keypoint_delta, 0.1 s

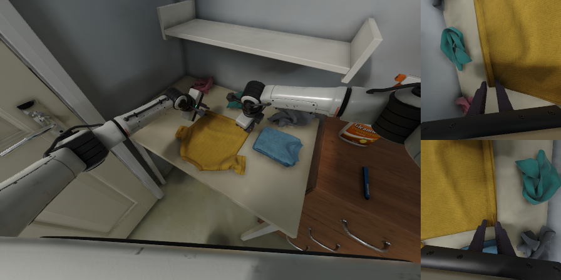R 183 478 454, 21 91 34, 65 -40 65, 23. L -25 481 578, 38 71 60, -37 71 -60, 22. Base. Head 3 52. Camera 1308, 0 78 62, 100 0 0

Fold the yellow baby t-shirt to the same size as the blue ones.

R502500503497501498503497504 L502500503499502498503496504 B500500500 E500500
